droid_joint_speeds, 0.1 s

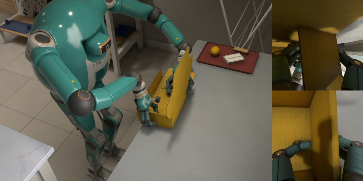R joints 79 45 -86 111 -134 80 -5, 472 -115 807, 42 -10 -90, 8 -99 15, 26, tips 0 -23 128, 12 21 130, -12 20 130. L joints 44 51 -46 88 -64 41 8, 505 92 832, 21 -86 -47, 97 13 19, 74, tips 0 48 145, 12 -42 145, -12 -46 147. Torso joints 471. Base. Camera 896 -901 1835, -40 62 -68, 88 47 -8

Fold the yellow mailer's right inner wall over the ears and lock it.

[0.00, -0.01, 0.00, 0.00, 0.00, 0.01, 0.00, 0.98, 0.000, 0.014, 0.005, 0.000, -0.018, -0.001, 0.000, -0.020, 0.000, -0.01, 0.00, 0.01, 0.00, 0.01, 0.00, -0.01, 0.40, 0.000, 0.000, 0.000, 0.000, 0.000, 0.000, 0.000, 0.000, 0.000, 0.000, 0.000, 0.000, 0.00]
